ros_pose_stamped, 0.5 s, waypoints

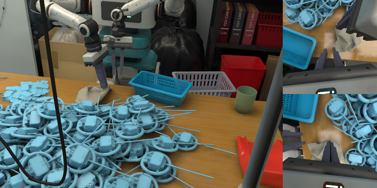R 481 -2 88, 1 21 -98, 97 -22 -4, 2. L 373 32 102, 26 3 -97, 22 -98 3, 22. Camera 1611 333 749, -85 -13 -52, -17 99 3
right_pose: {position: {x: 0.4808, y: -0.0018, z: 0.0881}, orientation: {x: -0.777, y: -0.620, z: -0.069, w: 0.082}}
right_gripper: {position: 0.0016}
left_pose: {position: {x: 0.3733, y: 0.0321, z: 0.1019}, orientation: {x: 0.985, y: 0.111, z: 0.132, w: 0.001}}
left_gripper: {position: 0.0224}

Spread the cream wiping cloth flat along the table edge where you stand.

right_pose: {position: {x: 0.4853, y: -0.0005, z: 0.0943}, orientation: {x: -0.745, y: -0.647, z: -0.039, w: 0.155}}
right_gripper: {position: 0.0000}
left_pose: {position: {x: 0.3741, y: 0.0020, z: 0.0306}, orientation: {x: 0.984, y: 0.116, z: 0.132, w: 0.007}}
